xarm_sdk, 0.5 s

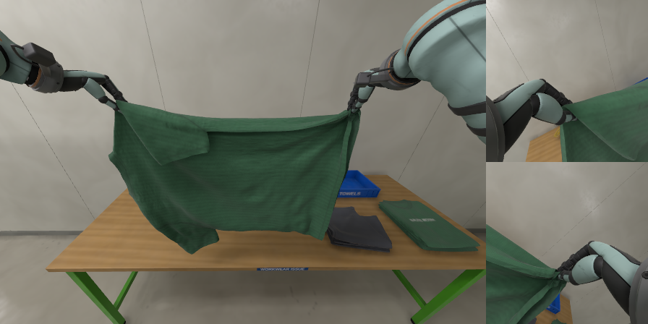R 508 -279 712, 46 -7 -88, 87 -14 47, 0, tips 11 35 104, 18 42 105, 2 41 104. L 499 288 713, 31 -46 -83, -94 -2 -35, 0, tips 12 -29 106, 18 -41 105, 4 -39 106. Base. Head 0 28. Camera 86 -3 784, 88 0 -47, 0 -100 0
right.set_servo_cartesian([507.6, -278.9, 712.3, 152.1, 0.0, 80.8])
right.set_gripper_position(0)
right.move_thumb(11.2, 34.9, 104.5)
right.move_index(18.0, 42.0, 105.5)
right.move_middle(1.7, 41.3, 103.6)
left.set_servo_cartesian([499.2, 287.6, 713.2, -157.4, -26.1, -99.3])
left.set_gripper_position(0)
left.move_thumb(12.3, -29.2, 105.6)
left.move_index(18.0, -40.6, 105.0)
left.move_middle(3.5, -38.9, 105.7)
base.move(0.0, 0.0, 0.0)
head.move(0.1, 27.9)

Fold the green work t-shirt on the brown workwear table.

right.set_servo_cartesian([508.2, -277.9, 712.4, 152.1, 0.1, 80.8])
right.move_thumb(16.3, 64.9, 88.1)
right.move_index(15.3, 21.1, 94.2)
right.move_middle(4.0, 34.2, 99.5)
left.set_servo_cartesian([499.9, 289.2, 712.8, -157.4, -26.2, -99.3])
left.move_thumb(16.5, -63.5, 88.7)
left.move_index(14.7, -19.7, 93.0)
left.move_middle(4.6, -28.5, 99.4)
base.move(-31.3, -73.6, 0.0)
